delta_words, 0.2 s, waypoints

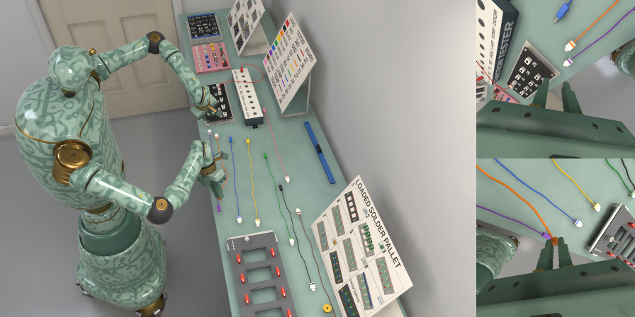R -140 1366 1090, 25 94 -24, 76 -35 -55, 11. L -202 1333 1519, 4 90 43, -76 30 -58, 26. Base. Camera 1448, -4 73 68, 100 5 0

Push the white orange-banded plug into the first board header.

R left 8 up 11 away 9 tipaway 9 cw 8 tipright 7 close 11 L right 15 down 22 near 24 tipaway 6 cw 7 tipleft 8 B500500500
